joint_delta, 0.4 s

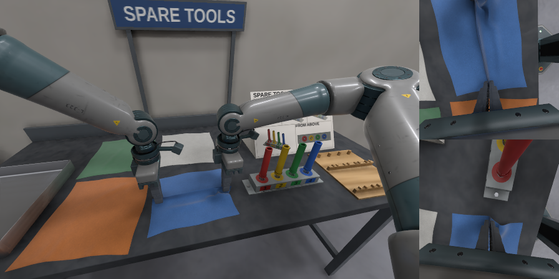R joints 114 36 -110 120 -76 76 -12, 506 -150 19, 0 0 -100, -100 -1 0, 4. L joints 135 13 -138 117 -55 46 161, 502 78 19, -1 0 -100, -100 -1 1, 4. Torso joints 553. Base. Head -11 32. Camera 143 -19 450, 83 -17 -53, -20 -98 0

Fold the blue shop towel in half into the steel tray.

R518503516493527519489496 L517511516492523530483497 B500500500
